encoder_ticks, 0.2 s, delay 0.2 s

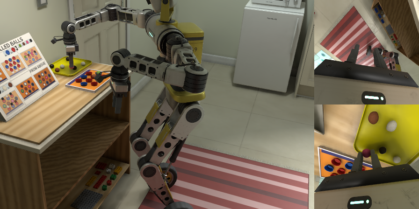R joints 87 57 -95 88 89 -82 30, 485 -331 74, 0 0 -100, 2 -100 0, 24. L joints 85 88 -78 129 -90 91 -136, 330 349 154, 10 1 -99, 6 -100 0, 42. Torso joints 380. Base. Camera 497 1597 851, -23 -85 -48, -97 24 4
3038,2694,964,3044,3056,1116,2386,24,3010,3054,1158,3515,1021,3082,496,42,380,0,0,2048

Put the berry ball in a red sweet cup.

3062,2681,944,3229,3046,1108,2584,22,3012,3053,1160,3514,1024,3086,496,42,378,0,0,2048
